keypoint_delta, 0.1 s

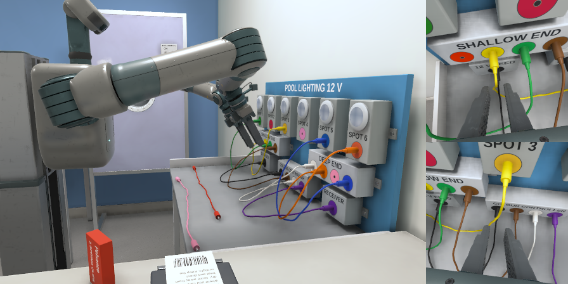R 180 202 1120, 49 85 18, 20 9 -98, 25. L 170 251 1318, 50 86 10, 20 0 -98, 26. Base. Camera 388, 0 18 98, 100 0 0

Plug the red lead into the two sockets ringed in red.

R463449485501502496498502496 L473466496499500502497500501 B500500500
